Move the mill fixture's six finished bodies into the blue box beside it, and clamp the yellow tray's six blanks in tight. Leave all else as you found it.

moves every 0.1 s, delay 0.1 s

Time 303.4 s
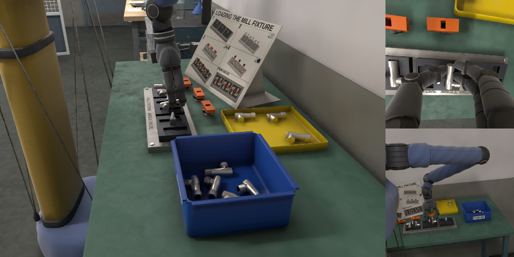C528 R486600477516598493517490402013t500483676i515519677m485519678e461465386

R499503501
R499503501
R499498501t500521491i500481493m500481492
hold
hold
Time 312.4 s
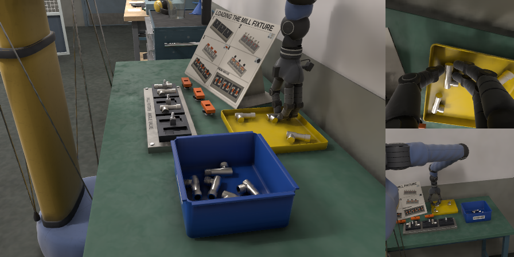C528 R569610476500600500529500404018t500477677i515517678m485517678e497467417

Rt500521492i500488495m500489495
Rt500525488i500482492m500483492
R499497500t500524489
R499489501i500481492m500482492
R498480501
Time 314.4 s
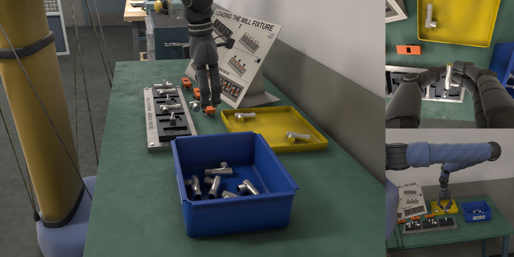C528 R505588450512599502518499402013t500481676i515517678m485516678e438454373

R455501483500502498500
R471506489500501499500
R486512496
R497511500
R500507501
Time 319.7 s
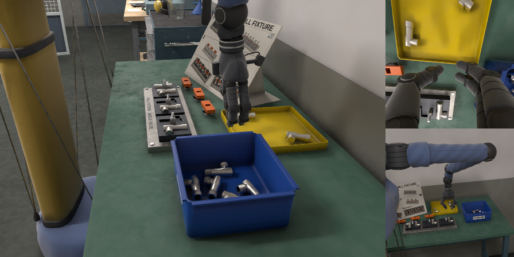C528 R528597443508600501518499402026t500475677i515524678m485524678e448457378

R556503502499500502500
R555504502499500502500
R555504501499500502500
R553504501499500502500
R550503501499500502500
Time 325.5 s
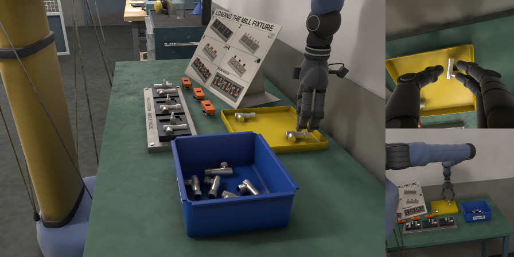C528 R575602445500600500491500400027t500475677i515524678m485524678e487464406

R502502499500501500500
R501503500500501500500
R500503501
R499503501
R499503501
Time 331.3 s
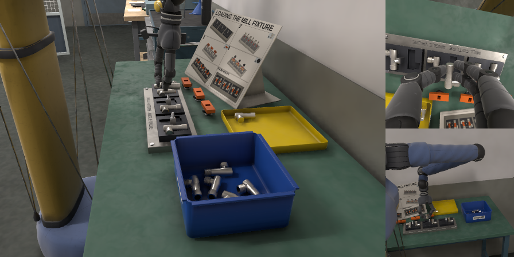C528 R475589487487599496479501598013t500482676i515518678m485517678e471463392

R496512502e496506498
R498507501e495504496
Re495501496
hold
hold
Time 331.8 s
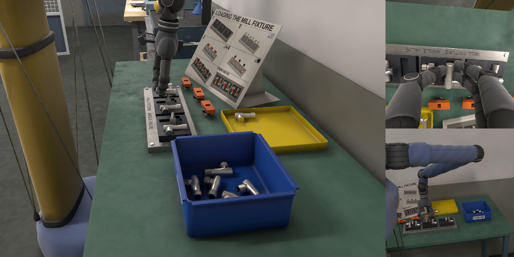C528 R473594487485599497485500599013t500482676i515518678m485517678e472465393

Rt500522490i500481492m500482492
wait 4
R499499501
hold
hold
R499498502
R499500501501500499500
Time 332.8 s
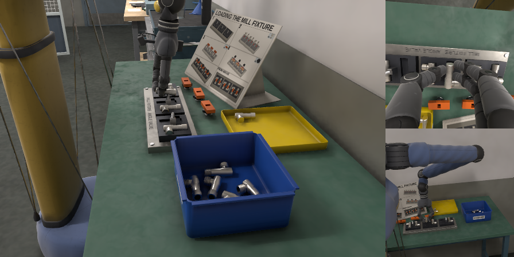C528 R473594487485599497485500599013t500482676i515518678m485517678e472465393

R500502500503500500500
R499503500503500500500
R499503501503501500500
R499503501
R500503501
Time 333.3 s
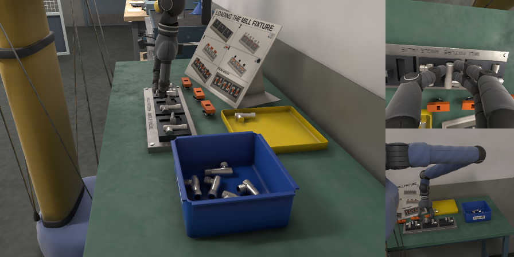C528 R473596487485599502485496599013t500482676i515518678m485517678e469466391

R500504501
R499504501
R499503501
R499503501
R499504501
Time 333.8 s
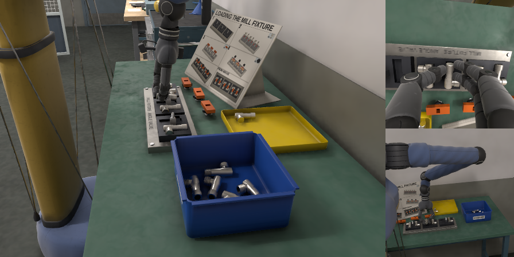C528 R474599487485599502485496599013t500482676i515518678m485517678e468467391

R499504501
R499503501
R499503502
R499498501
hold
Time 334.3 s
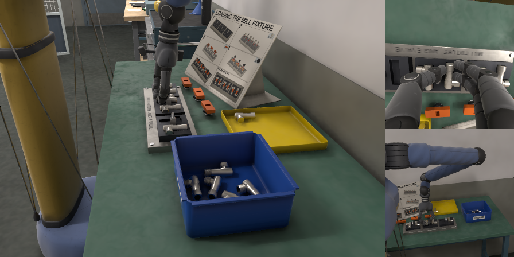C528 R473601487485599502485496599013t500482676i515518678m485517677e468469391

hold
hold
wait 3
R501498501
R502498501
hold
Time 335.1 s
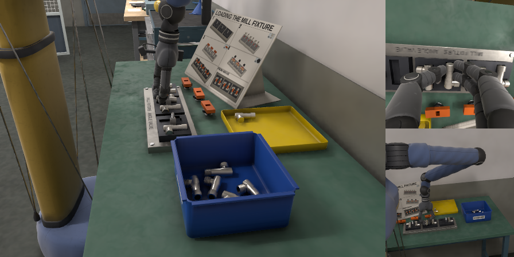C528 R474601487485599502485496599013t500482676i515518678m485517677e468469391

hold
R501499502t500511496i500490497m500491497
Rt500501500i500499500m500499500
Rt500499500i500501500m500501500
R501498501t500497500i500502500m500502500
R501491501t500496499i500503499m500503499
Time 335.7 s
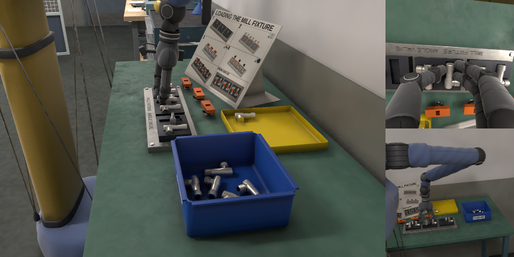C528 R474601487485599502485496599017t500480676i515520678m485519678e468469391

R500483501t500496500i500503500m500503500
R500477501500499500500t500496500i500503500
R500475500500496500500
R506475499500486499500m500501500
R514477496499474499500m500501500e510483504
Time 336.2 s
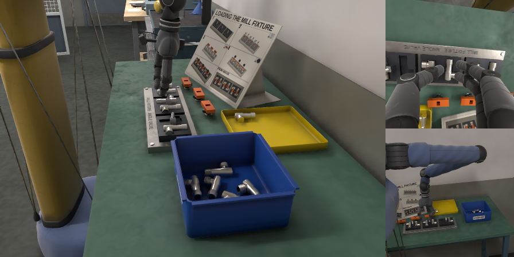C528 R475592487486599502481496598025t500475676i515524678m485522678e467465390

R525485494499463499500m500501500e515485507
R533494491500456498500m500501500e512489507
R534499489500455498500e508492504
R534498488501455498500e504491502
R533498489501456498500e502493501
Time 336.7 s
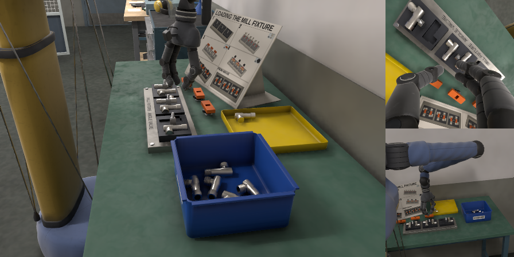C528 R490587482490599493421497561026t500475676i515524678m485524678e473458393

R532498490501457498500e499494498
R531498490502458498500e495495496
R531498490502459498500e493494494
R530499490502459498500e493493494
R531498490502459499500
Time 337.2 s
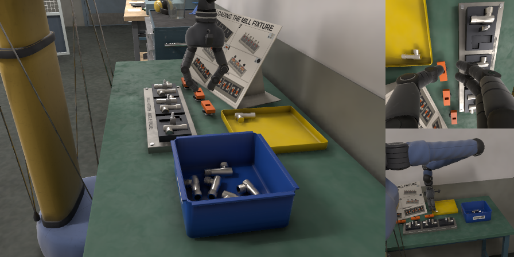C528 R508587476498600492401498488026t500475676i515524678m485524678e474454393

R531499490502459499500
R530500490502460500500
R530503490502460500500e498496498
R530509490502459500500e505490503
R531516490502459500500e508496506
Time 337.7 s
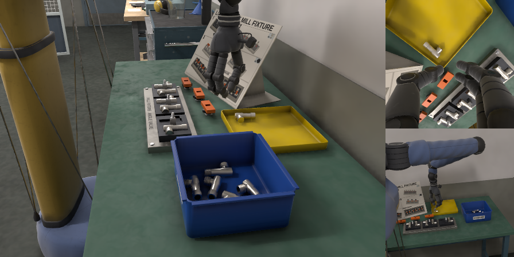C528 R525588470502600496435498424026t500475676i515524678m485524678e473452392

R531520490502460501500e510503508
R529523490501461501500e513506511
R525520492501467500500e513504511
R517514495501476500500
R509508497500485500500
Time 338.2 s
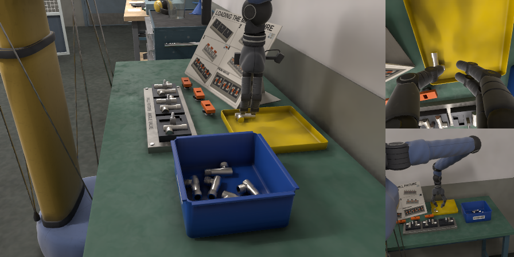C528 R540600464500600500496500400026t500475676i515524678m485524678e480451398

R504504499500491499500
R501502500500496499500
hold
R500498501500500500500
hold
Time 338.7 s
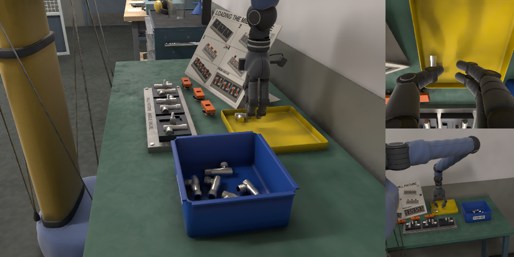C528 R542602464500600500508500400026t500475676i515524678m485524678e482452399

hold
hold
R498500501
R497502501
R497503501
R498503501
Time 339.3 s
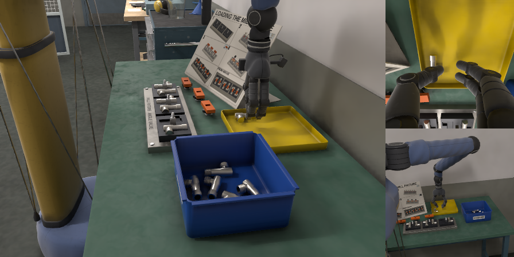C528 R542602464500600500508500400026t500475676i515524678m485524678e482452399

R499503501
R499503501
R499503502
R499503501
R499503501
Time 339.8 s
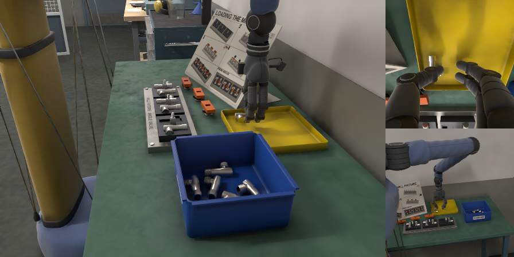C528 R542605464500600500508500400026t500475676i515524678m485524678e482454400

R499504501
R499504501
R499504500
R499503500
R499503501
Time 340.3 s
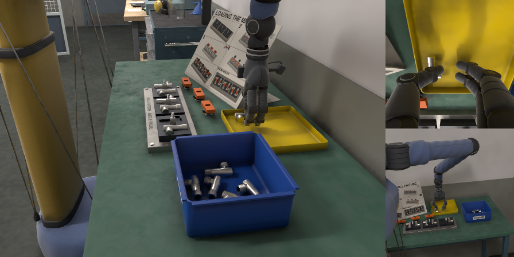C528 R542608464500600500508500400026t500475676i515524678m485524678e483455400

R499502501
hold
hold
hold
R496498500
R493498497
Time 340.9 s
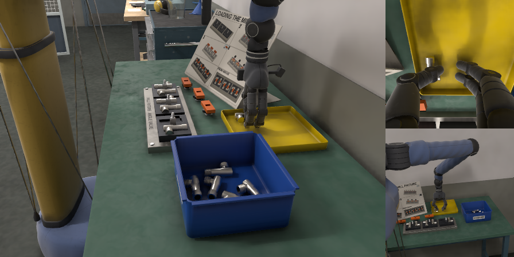C528 R542609463500600500508500400026t500475676i515524678m485524678e483456401

R492498496
R492499496
R492499496
R491499495
R491498496t500499501
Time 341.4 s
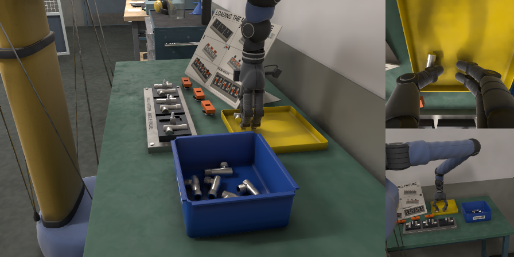C528 R538609461500600500508500400026t500475676i515524678m485524678e480456398

R492497497
R495490499
R498482502500501500500
R503480511500509500500e504493503
R506485519500517500500
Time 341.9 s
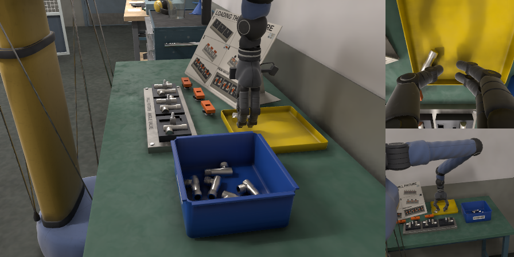C528 R536606460501600500507500400027t500474677i515524678m485524678e477454395

R509491523499519500500t500501499
R507497520499517501500
R505498514500512501500
R502499508500507500500
R500498504500503499500
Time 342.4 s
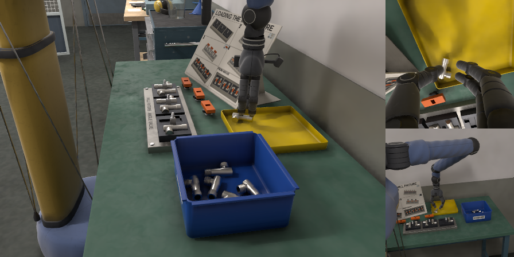C528 R540602469500600500479500402026t500475676i515524678m485524678e482454400

hold
hold
R499498502500500500500
hold
hold
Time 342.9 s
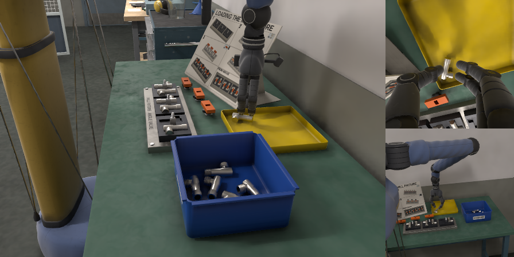C528 R540602470500600500476500403026t500475676i515524678m485524678e483455400

hold
R501499502500505500500
R503499505500509500500
R503499506500509500500
R502498505500508500500
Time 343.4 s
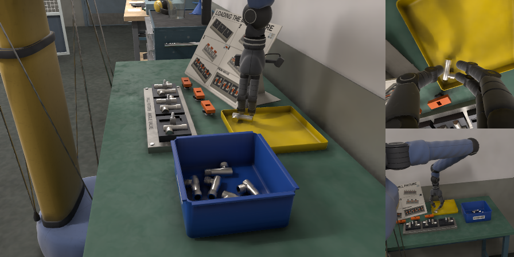C528 R541602470500600500470500405026t500475676i515524678m485524678e483455401

R501498503500506500500
R500498502500504500500
hold
hold
hold
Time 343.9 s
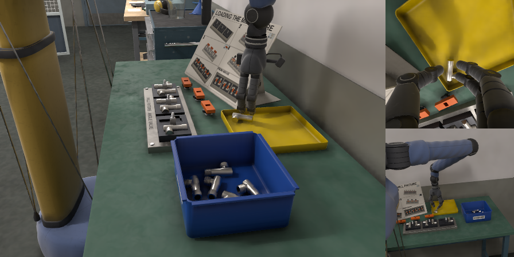C528 R542602472500600500461500408026t500475676i515524678m485524678e484456402

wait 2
R499500501
R499502501
R499504501
R499504501
R499504501
R499503501
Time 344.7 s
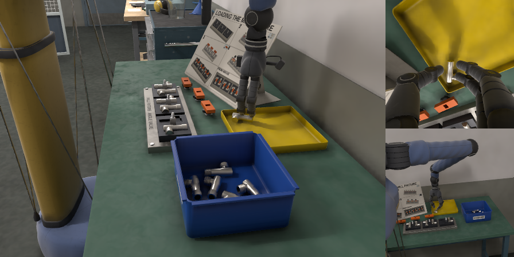C528 R542604472500600500461500408026t500475676i515524678m485524678e484457402

R499503501
R499503501
R499504501
R499504501
R499504501e504501504
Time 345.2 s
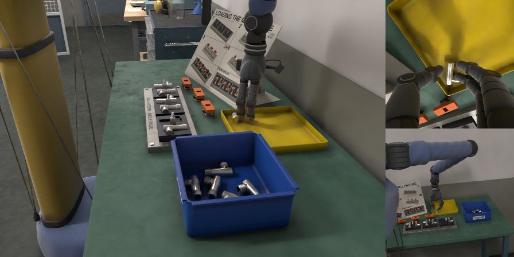C528 R542606472500600500461500408026t500475676i515524678m485524678e484459403

R499504501e504501504
R500504501e502503502
R499504501e501506502
R499503501
R499503501
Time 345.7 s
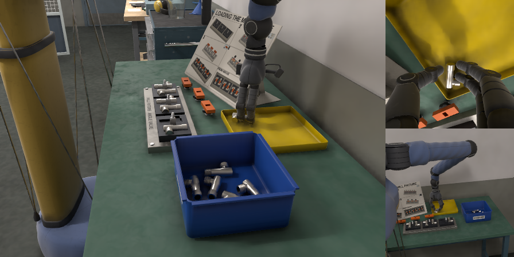C528 R542610472500600500461500408026t500475676i515524678m485524678e486460404

R498504501
R499498501
hold
hold
hold
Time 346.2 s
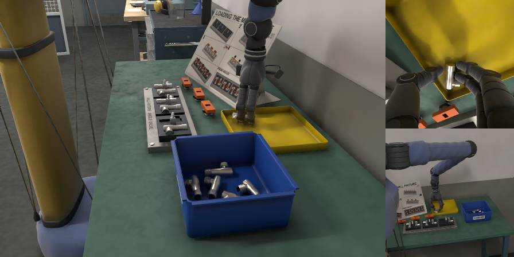C528 R542610472500600500461500408026t500475676i515524678m485524678e486460404

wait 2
Rt500502500i500497500m500498500
Rt500504500i500495500m500496500
Ri500495500
Rt500504500i500495500m500496500
Rt500504500i500495500m500496500
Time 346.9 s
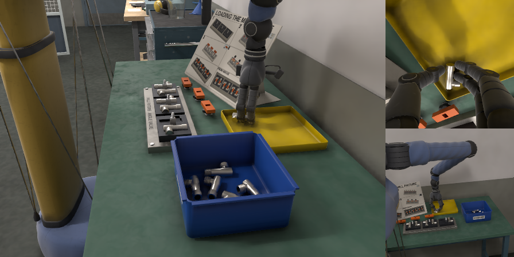C528 R542610471500600500461500408019t500478676i515520678m485521678e486460404

Rt500504500i500500499m500501500
Rt500503499i500496498m500497499
Rt500511495i500489496m500490496
Rt500519491i500482493m500482493
Rt500521490i500481493m500481493
R498497501i500481493
R498489501
R498480501499501500500
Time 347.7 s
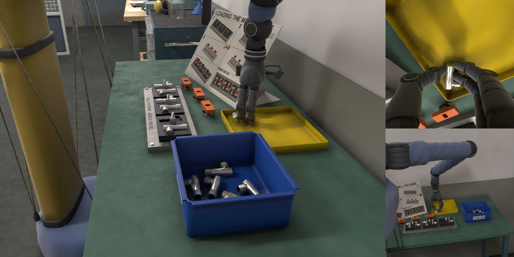C528 R542610472500600500461500408013t500482676i515518678m485518677e486460404

R495474500499506500500t500521490
R488473498499513500500
R476476494499526499500
R466480492499538498500e474497478
R460483490498544499500e474499479
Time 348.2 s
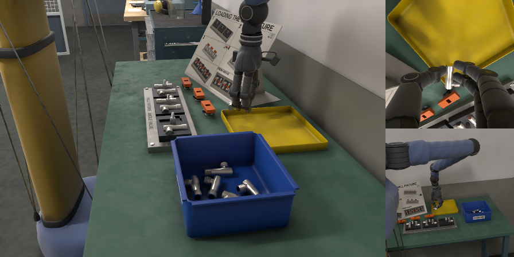C528 R537599470501600499443500418013t500482676i515518678m485518678e480456398

R461483491498545499500e476499482
R462483491498544500500e477500484
R462483491497544500500e479498485
R461486491497545501500e481498487
R462489491497545501500
